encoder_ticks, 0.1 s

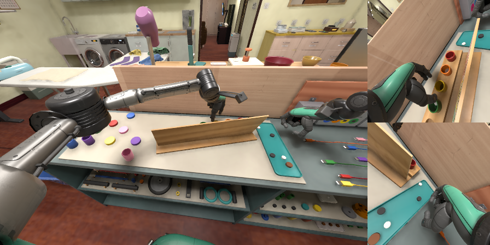R joints 64 63 -51 89 79 -63 -7, 586 -332 75, -7 -2 -100, 90 44 -7, 13, tips 18 27 106, 17 67 108, 6 44 74, -10 40 66, -21 39 60. L joints 93 22 -85 86 56 -65 47, 606 -27 107, 3 1 -100, -93 38 -2, 47, tips 15 -16 125, 24 -78 126, 6 -78 125, -10 -40 65, -21 -38 59. Torso joints 210. Base. Head 12 34. Camera 160 18 464, 71 17 -68, 20 -98 -3
2780,2764,1463,3057,2944,1331,1970,13,18,27,106,17,67,108,6,44,74,-10,40,66,-21,39,60,3101,2300,1079,3028,2680,1311,2583,47,15,-16,125,24,-78,126,6,-78,125,-10,-40,65,-21,-38,59,210,0,0,2048,2180,2430

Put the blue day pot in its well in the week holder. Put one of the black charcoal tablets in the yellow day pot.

2790,2704,1437,3039,2853,1335,2080,13,17,27,106,17,67,107,6,44,74,-10,40,65,-21,39,59,3088,2423,1091,3148,2679,1291,2594,47,15,-16,125,24,-78,126,6,-79,126,-10,-40,66,-21,-39,60,210,0,0,2048,2179,2430
